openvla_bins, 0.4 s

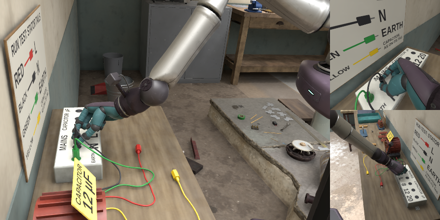R -229 71 802, -57 81 -10, -65 -38 66, 4, tips 14 32 124, 17 59 126, 7 45 63, -10 43 56, -22 42 51. Camera 509, 7 -90 -44

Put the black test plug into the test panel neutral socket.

128 132 130 128 128 128 0 128 130 127 128 127 127 128 128 128 128 128 128 128 128 128
